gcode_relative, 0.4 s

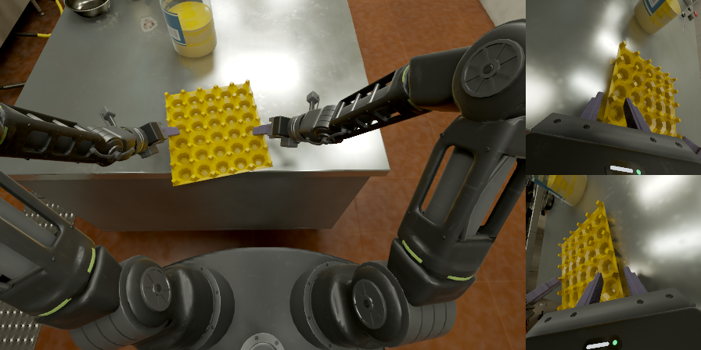R 524 -12 48, 44 55 -71, 18 -83 -53, 46. L 517 270 51, 63 -20 -75, 19 -90 40, 46. Camera 37 0 716, 46 -1 -89, -1 -100 0

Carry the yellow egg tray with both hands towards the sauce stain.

T1 G91 G1 X3.8 Y6.9 Z-10.2 A0.0 B-0.3 C0.1 S45.7
T2 G91 G1 X6.1 Y-2.0 Z-10.5 A-0.1 B0.1 C0.4 S45.9
